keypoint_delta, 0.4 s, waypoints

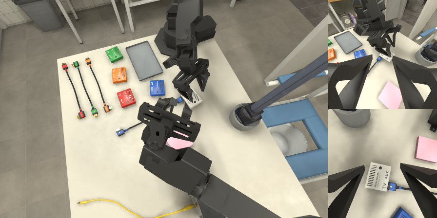R 111 547 293, 27 88 -39, -67 -12 -73, 66. L 33 434 201, 30 58 76, 92 4 -39, 37. Camera 623, -1 92 39, 100 1 0

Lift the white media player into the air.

R495520511503497486472515521 L500500500500500500500500500
